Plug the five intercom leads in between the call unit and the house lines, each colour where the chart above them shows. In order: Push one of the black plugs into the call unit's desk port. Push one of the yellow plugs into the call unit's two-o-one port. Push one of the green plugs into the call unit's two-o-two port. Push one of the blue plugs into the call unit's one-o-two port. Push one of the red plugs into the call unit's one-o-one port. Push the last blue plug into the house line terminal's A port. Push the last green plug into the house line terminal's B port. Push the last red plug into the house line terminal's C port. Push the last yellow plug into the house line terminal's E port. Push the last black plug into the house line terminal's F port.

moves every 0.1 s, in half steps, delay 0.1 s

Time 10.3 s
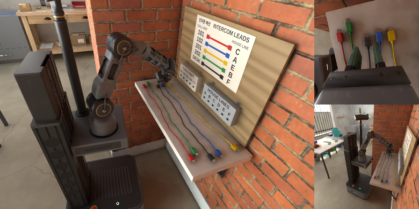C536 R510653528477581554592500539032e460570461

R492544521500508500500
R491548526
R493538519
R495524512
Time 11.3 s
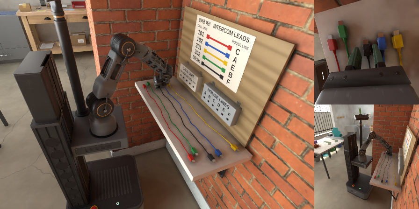C536 R508663534479581554593500536032e463573466

R501504497
hold
hold
hold
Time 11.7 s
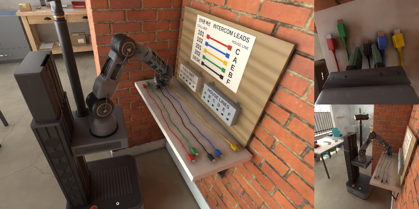C536 R508664533479581554593500536019e463573466

hold
hold
R500478500500518500500
R504456501500536500500
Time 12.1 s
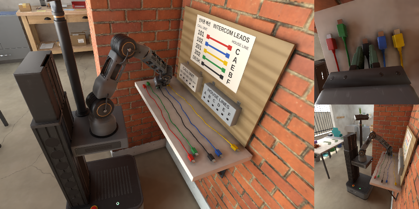C536 R508664533480581555594500534017e462572465

R511436495500552500500
R521430487500562500500
R526436482500568500500
R530452476500568500500
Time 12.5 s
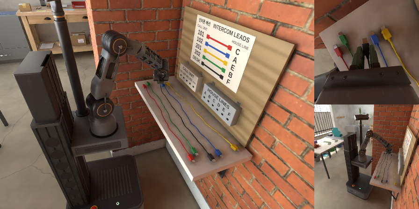C536 R511650531503581558600500495017e450566457

R535464470500570500500
R537470465500570500500
R539474463500568500500
R540478460500566500500
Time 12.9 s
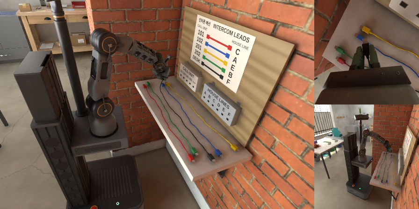C536 R519642524534581547581500442017e443564453

R541482456500566500500
R541484452502566499500
R548490433500552500500
R560496410500532500500
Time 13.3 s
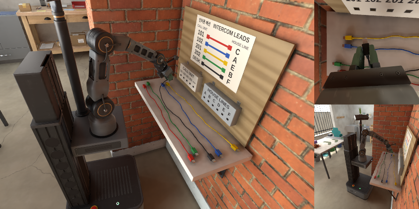C536 R527639515550581531552501414017e442564451

R566504402501518502500
R563510411500514500500
R559514440
R556512470498504501500
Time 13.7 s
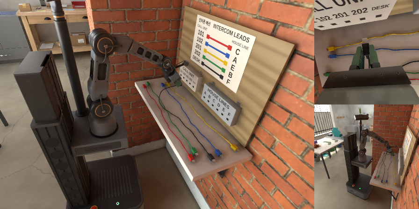C536 R542640495554581524539501408017e446564450

R541510491
R523504501
hold
R503500501
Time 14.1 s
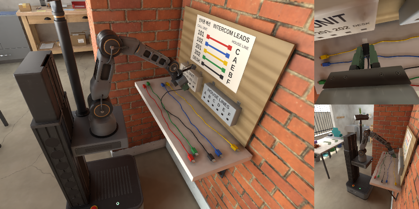C536 R548642495553582523538501408017e451565452

hold
hold
R504498501
R509498501
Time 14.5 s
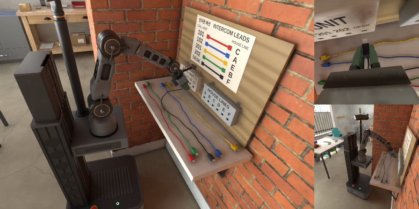C536 R548642495553582523539500408017e451566452

R511498503
R509498503500502500500
R511498503
R512500505
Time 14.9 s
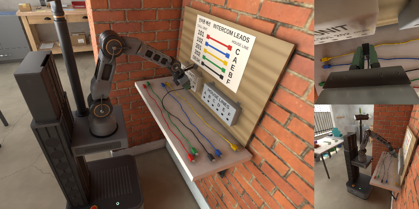C536 R551641495553582522538500407017e453566453

R512500505
R513500507
R512500505
R512500505
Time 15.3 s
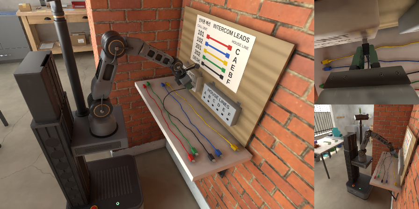C536 R553641496553582522538500407017e455567454

R509500503
hold
hold
R512500505
R521500508
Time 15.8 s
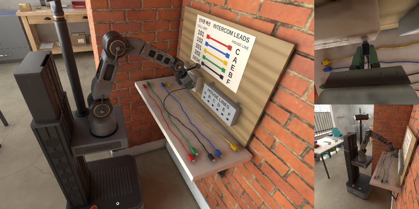C536 R554641497553582522538500407017e457567454

R526500511501500497500
R526502511
R524500509
hold
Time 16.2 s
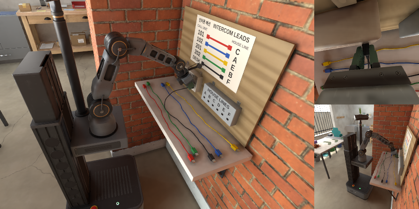C536 R555641497552583522538501407017e458568455

hold
R514500504
R504500501
R500500500
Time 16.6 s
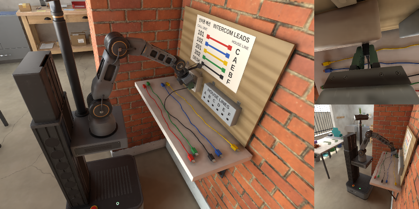C536 R555641497552582522538501407017e458568455

R497500499
R497500499
hold
hold
